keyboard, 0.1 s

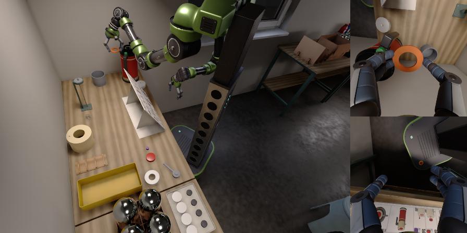R 100 968 1113, 0 100 0, 64 0 -77, 92, tips 0 -55 146, 12 54 147, -12 54 147. L -353 712 1236, 1 100 -1, -91 0 -42, 57, tips 0 37 145, 12 -37 146, -12 -37 147. Base. Camera 1041, 8 74 67, 99 -11 0

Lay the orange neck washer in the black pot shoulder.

L> d12 w20 e3 x15
